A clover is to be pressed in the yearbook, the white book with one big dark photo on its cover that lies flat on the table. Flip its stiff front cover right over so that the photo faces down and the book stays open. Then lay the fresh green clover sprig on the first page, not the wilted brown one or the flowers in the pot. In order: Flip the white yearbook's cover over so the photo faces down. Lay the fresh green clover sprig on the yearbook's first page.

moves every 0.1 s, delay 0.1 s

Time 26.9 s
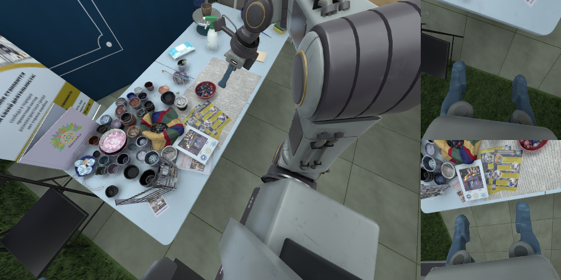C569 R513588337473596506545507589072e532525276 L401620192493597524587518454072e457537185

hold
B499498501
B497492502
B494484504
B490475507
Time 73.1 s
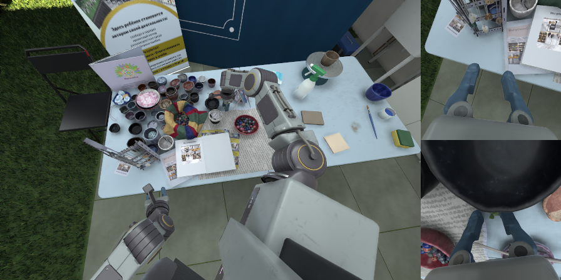C569 R519684376503599489468511594024e535591336 L442647256461574554592534521034e430579188

R500502501509501503500
R500502501510500503500
R500502500507500502500
R499501500504500501500
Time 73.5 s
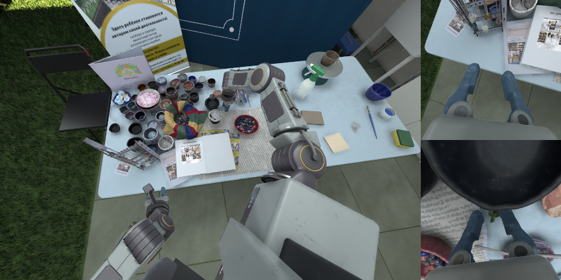C569 R519684376500600498470502595024e540588337 L442647256461574554592534521034e430579188

hold
hold
hold
R501500500494501499500
R502499500489502497500
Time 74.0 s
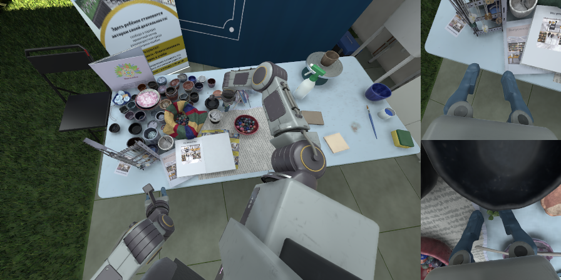C569 R519684376499600502470498595024e541587337 L442647256461574554592534521034e430579188

R503498500485502496500
R503498500486502496500
R502498498491502497500
R501499496
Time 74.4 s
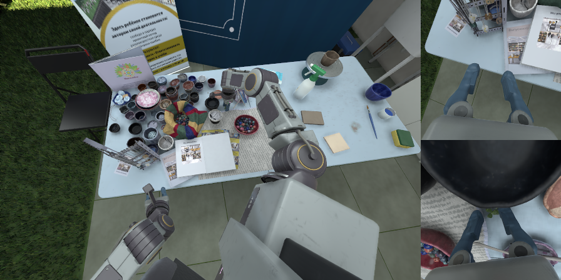C569 R519684376503599487472513595024e535592336 L442647256460574554592534521034e430579189

R501500496
R501500496499500500500
R501500496
R501500496
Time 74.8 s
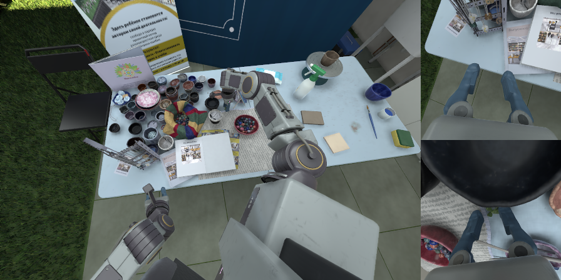C569 R520683375504599483473517595024e534593336 L442647256461574554592534521034e430579189

R501500496
R501500496
hold
R500500498
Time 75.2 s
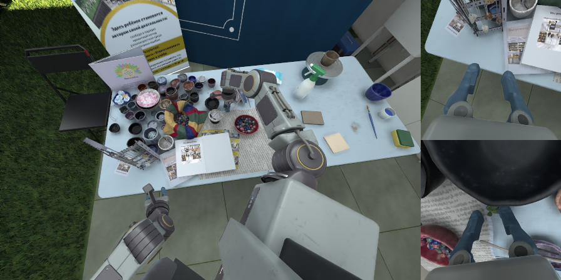C569 R520683374504598483473518595024e535592336 L442647256461574554592534521034e430579188

R500500500
R500500501
R499500503
R499500503
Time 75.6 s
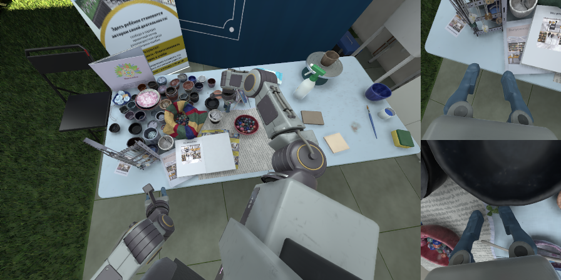C569 R520683373504598483473518595024e535592336 L442647256461574554592534521034e430579188

R499500503
hold
hold
hold
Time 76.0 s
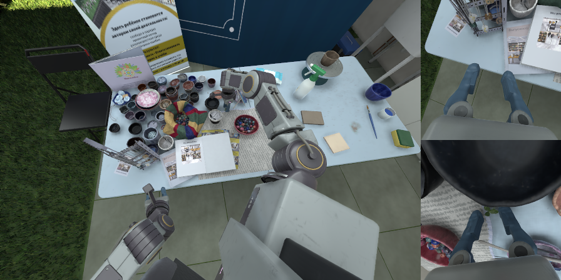C569 R520683374504598483473518595024e535592336 L442647256461574554592534521034e430579188

R501500498500501500500
R501500497500502500500
R501500496
R500500496500502500500
R500500496500502500500
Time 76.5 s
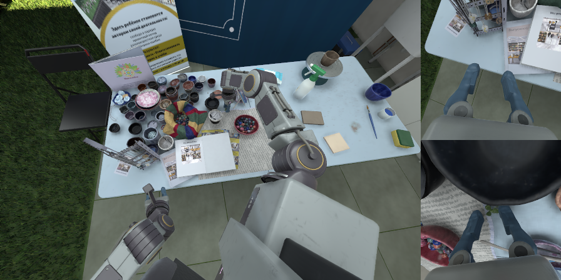C569 R520683374504598483475518595024e535592336 L442647256461574554592534521034e430579188

R501500496
R501500496
R501501495
R501501495
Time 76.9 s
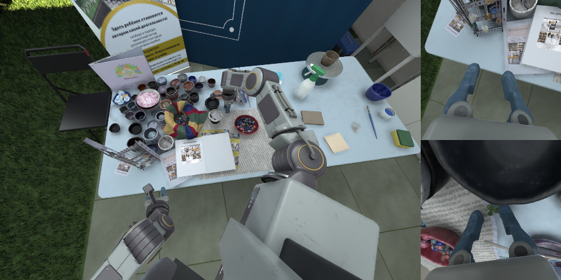C569 R520683372503598483476518596024e537591336 L442647256461574554592534521034e430579188

R501501495
R501501495
hold
hold
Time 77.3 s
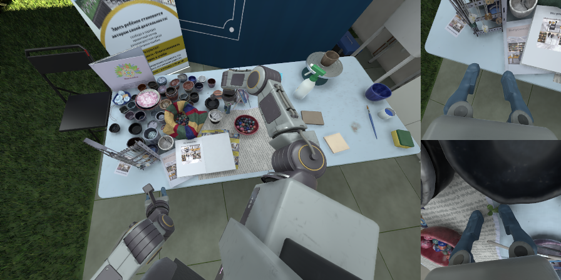C569 R521683371503598483476517596024e538590336 L442647256461574554592534521034e430579188

R500500500
R500500502500501500500
R499500504
R499500504500502500500
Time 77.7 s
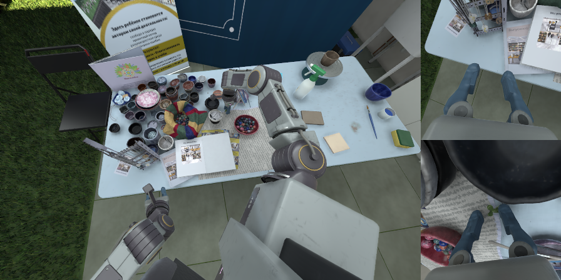C569 R521683371503598483477518596024e538589336 L442647256461574554592534521034e430579188

R499500502500501500500
hold
R500500500
hold
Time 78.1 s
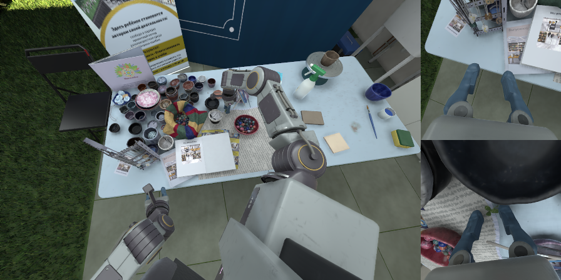C569 R520683372503598483478518596024e537590336 L442647256461574554592534521034e430579188

R500500501500501500500
R500499502500505500500
R500499503499510500493
R500499503499514500500
R500500502499515500500
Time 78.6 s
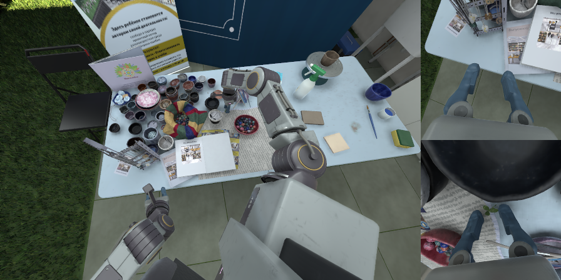C569 R520683372502598482485518597024e537591336 L442647256461574554592534521034e430579189

R500500501500511500500
hold
R500501501501502500500
R500501501503500500500
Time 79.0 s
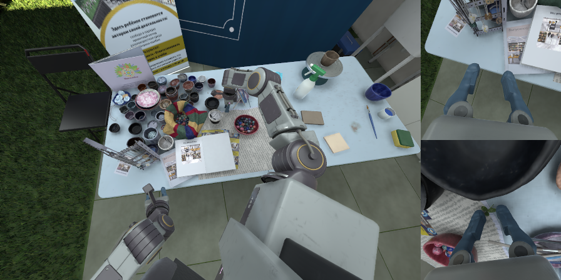C569 R520683373499598482497518598017e538591337 L442647256461574554592534521034e430579189

R500502500505500500500
R500502500507500500500
R500503500507500500500
R500502500507500500500
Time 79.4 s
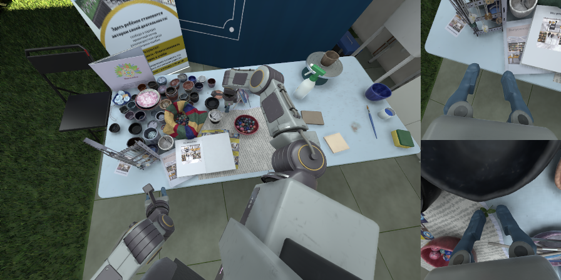C569 R520684373499599488497512599017e540590337 L442647256461574554592534521034e430579188

R500502500505500500500
R500501500504500500500
hold
hold
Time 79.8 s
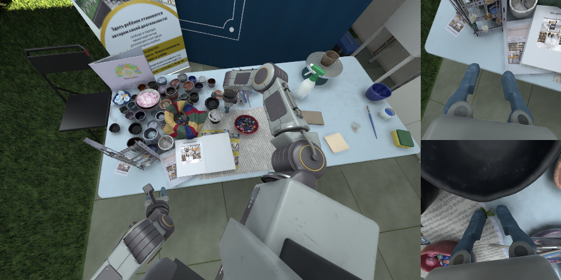C569 R520684373500600494497506600017e543589337 L442647256461574554592534521034e430579188

hold
R500500500500500500496
hold
R500501500
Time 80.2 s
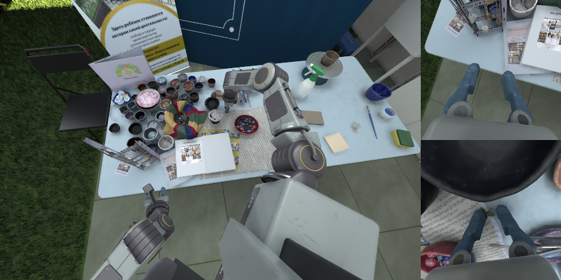C569 R520684373500600494497506600017e543588337 L442647256461574554592534521034e430579188

R500501499
hold
hold
hold
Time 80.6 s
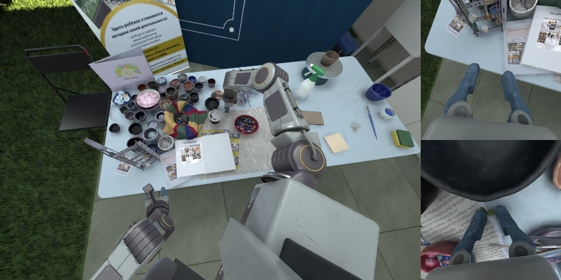C569 R520684373500600494497506600013e543588337 L442647256461574554592534521034e430579188

hold
R500501499500500500503
hold
hold
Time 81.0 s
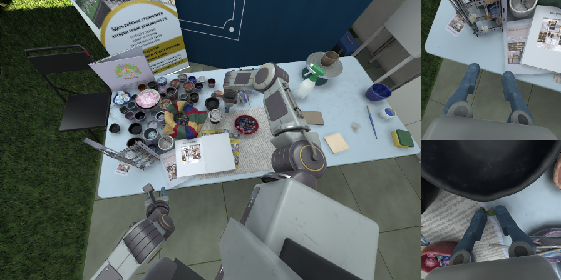C569 R520684373500600494497506600013e543588337 L442647256461574554592534521034e430579188

hold
R500501499
hold
hold
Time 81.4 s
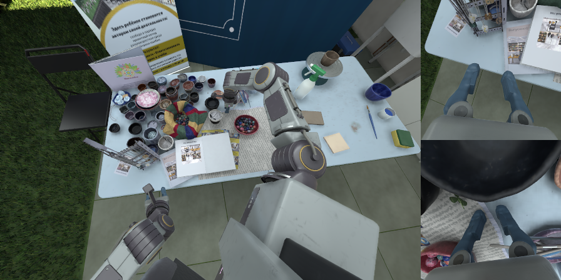C569 R520684373500600495497505600016e543588337 L442647256461574554592534521034e430579188

hold
R500498499
R500496499500499500500
R500494500500496500500
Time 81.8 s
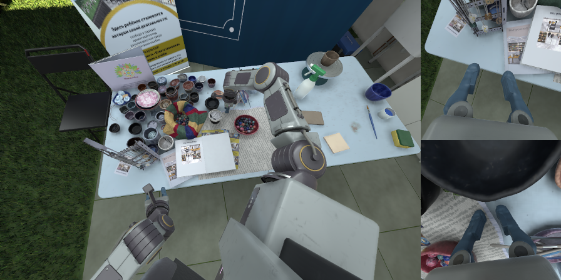C569 R520684372500600494497505600016e543588337 L442647256461574554592534521034e430579188

R500493500501493501500
R499493500501488501500
R498494499501484501500
R498495499501481501500
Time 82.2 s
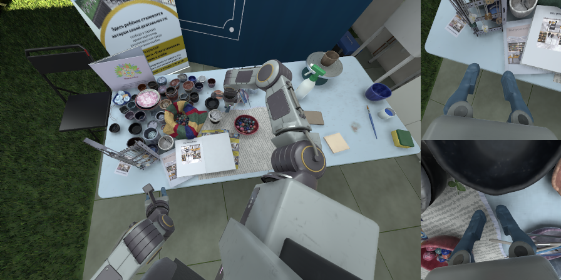C569 R520682373499600496487504599016e544586337 L442647256461574554592534521034e430579188

R498495499502480501500
R498495499502480501500
R498495499502480501500
R498495499501482500500
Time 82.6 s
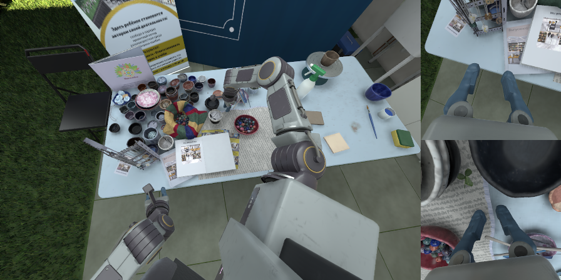C569 R520680372499600497464502593016e545584337 L442647256461574554592534521034e430579188

R499496500501484500500
R499497500501488500500
R499498500501491501500
R499499499500494501500
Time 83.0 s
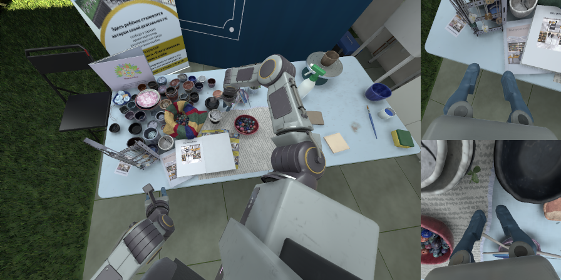C569 R519679372499600499447501585016e545582337 L442647256461574554592534521034e430579188

hold
R500500500
hold
hold
R500500499500502502500
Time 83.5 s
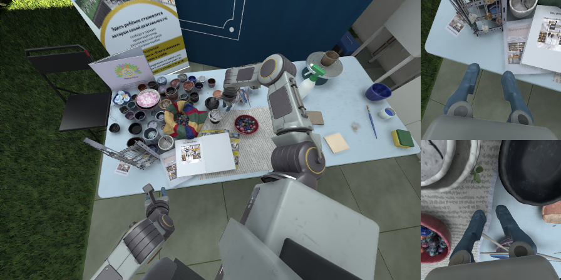C569 R519679372498600498444500583016e545581337 L442647256461574554592534521034e430579188

R499500499500504504497
R498500498499507507500
R496501498499509510494
R495501496498511513500
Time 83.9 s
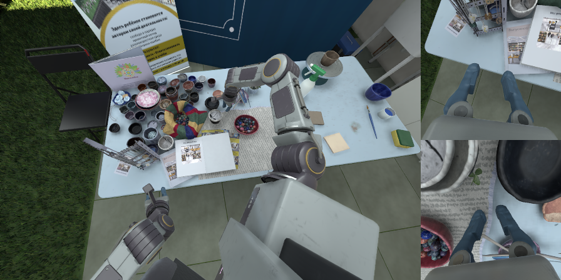C569 R518679372493600498449498586014e547581337 L442647256461574554592534521034e430579188

R494501496498513515500
R494501496498514517500
R494501496499514517497
R495502496499514517500
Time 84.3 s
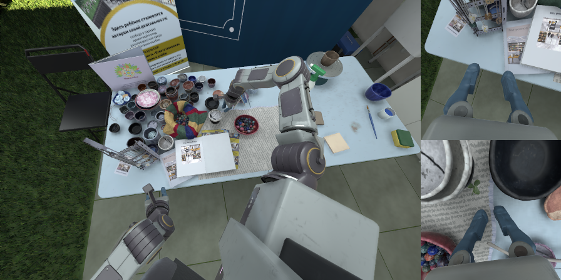C569 R516679370475597499463492593009e557583337 L442647256461574554592534521034e430579188

R494501496498514517500
R494501497498514517500
R493501497498513517500
R491502497499512516500
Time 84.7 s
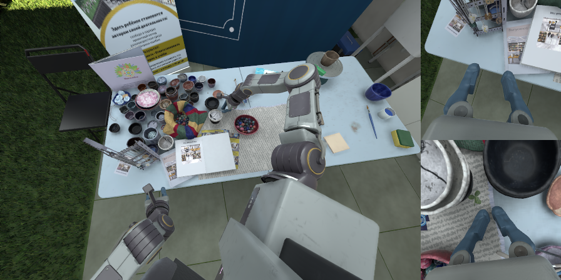C569 R514679369456590503482488598004e567588335 L442647256461574554592534521034e430579188

R488504495500510514500
R486504496501508511504
R487504497501505508504
R492503498501503505504
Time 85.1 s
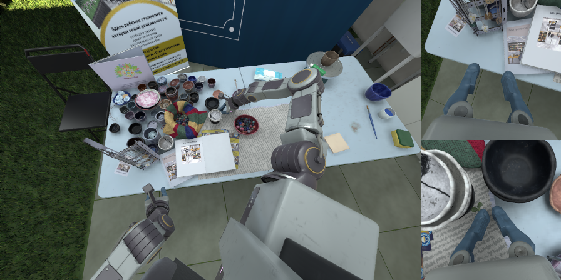C569 R510681368443582509495486599004e572590333 L442647256461574554592534521034e430579189

R497501499500501502503
hold
R500500500
hold
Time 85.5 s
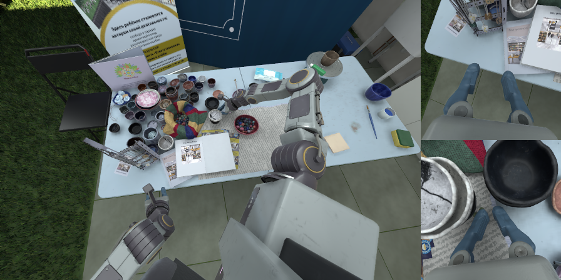C569 R509681367441580510497486599007e571591334 L442647256461574554592534521034e430579189

hold
R500500500500500500503
R500500500500500500503
R500500500500500500503
R500500500500500500497
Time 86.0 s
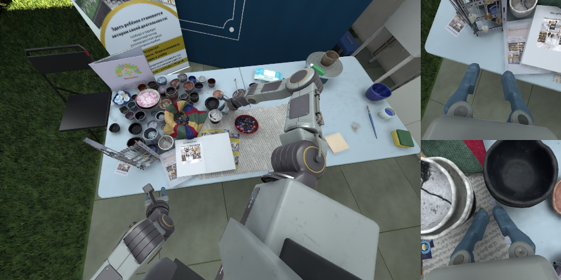C569 R509681367441580510497486599008e570591334 L442647256461574554592534521034e430579189

hold
hold
R499500500
R498500499
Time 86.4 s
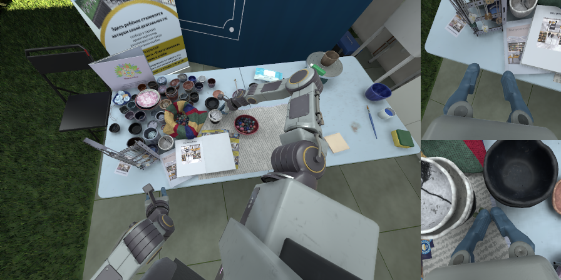C569 R509681367441580510497486599001e570591334 L442647256461574554592534521034e430579188

R496501499
R495502498
R496503499
R497503499
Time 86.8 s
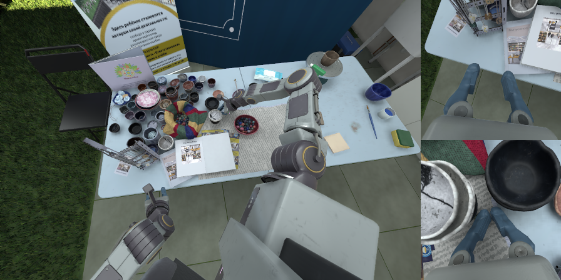C569 R507682367441580510497486599001e569590334 L442647256461574554592534521034e430579189

R499503500
R499503500
hold
hold
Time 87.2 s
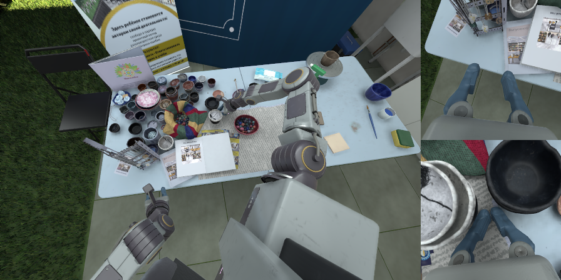C569 R507683367441580510497486599001e568591335 L442647256461574554592534521034e430579189

hold
R501501500
R502501499
R503501499
R504500498
R506500498
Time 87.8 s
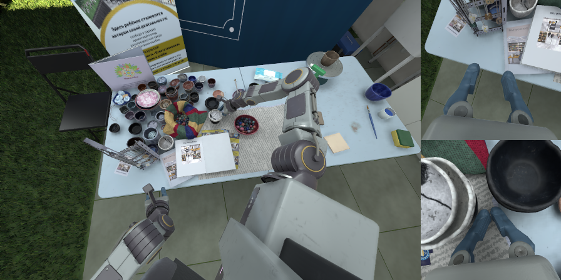C569 R507683367441580510497486599001e568591335 L442647256461574554592534521034e430579188

R508500498
R509500498
R510500498
R511500498
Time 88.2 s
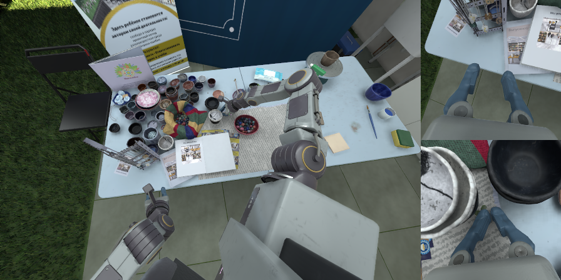C569 R510683366441580510497486599001e570591334 L442647256461574554592534521034e430579188

R511500499
R511500499
R509500500
R507500500
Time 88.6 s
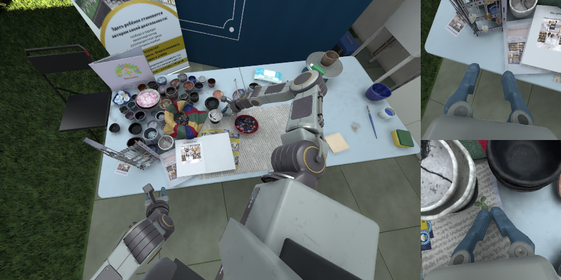C569 R513683365441580510497486599001e574592332 L442647256461574554592534521034e430579188

R505500501
R503498501e502498499
R502496502
R503493504
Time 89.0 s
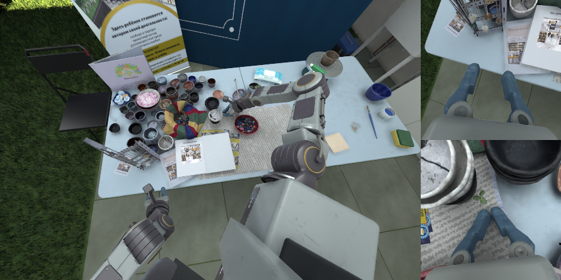C569 R515683365441580510497486599001e576592331 L442647256461574554592534521034e430579188

R505491507
R506492509
R505493508
R503496505
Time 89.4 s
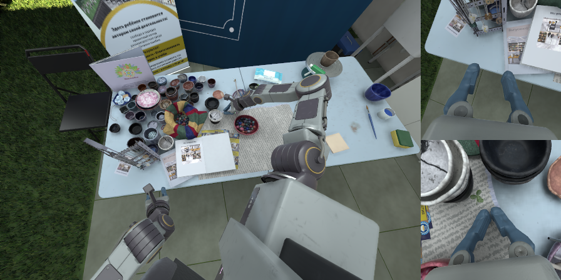C569 R517681368441580510497486599001e579593330 L442648256461574554592534521034e430580188

hold
hold
hold
R498501500
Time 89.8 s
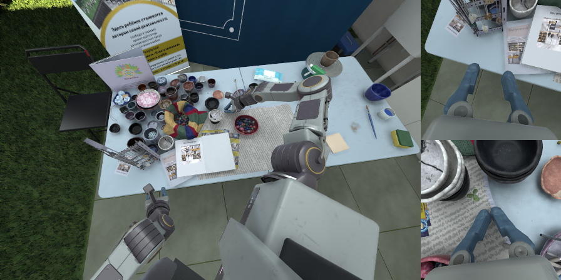C569 R518680369441580510497486599001e580593330 L442648256461574554592534521034e430580188

R495501499
R491502499
R487503498
R484503497
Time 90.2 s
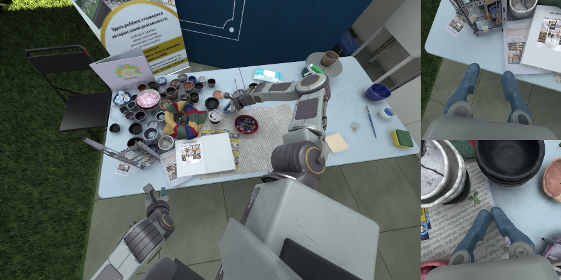C569 R516680369441580510497486599001e578593331 L442648256461574554592534521034e430580189

R482504496
R480504495
R482506495
R487505496
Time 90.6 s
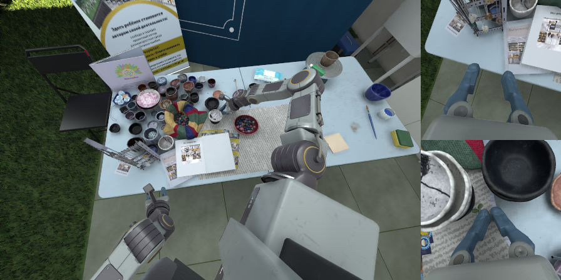C569 R511681367441580510497486599001e572591333 L442648256460574554592534521034e430580189

R493505498
hold
R500503500
R500502500
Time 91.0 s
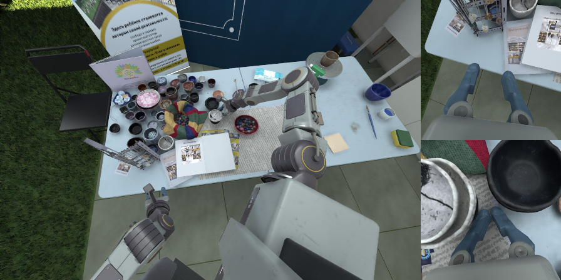C569 R507683367441580510497486599001e567591335 L442648256461574554592534521034e430580189

R500502500
hold
hold
hold
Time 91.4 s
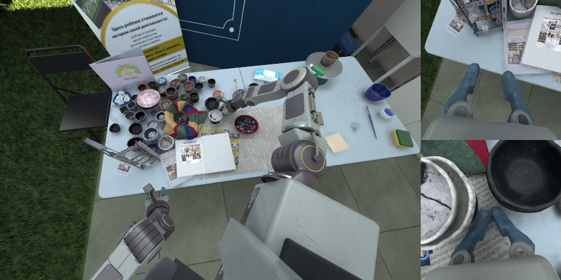C569 R507684367441580510497486599001e567591335 L442648256461574554592534521034e430580189

hold
R500501500
hold
R501501500
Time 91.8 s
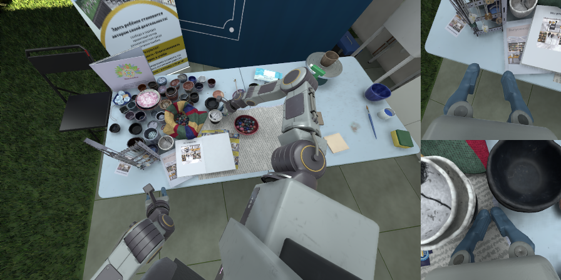C569 R507684367441580510497486599001e566591335 L442648256461574554592534521034e430580189

hold
hold
R501501499
R502501499
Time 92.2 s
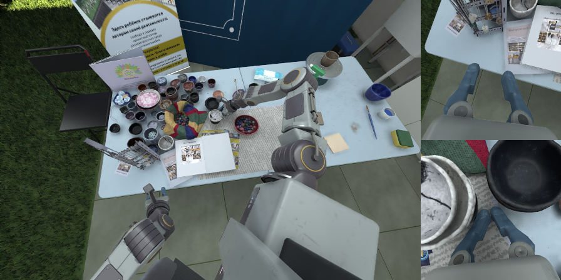C569 R507684367441580510497486599001e567591335 L442648256461574554592534521034e430580188

R504501498
R505501498
R507501498
R508501498
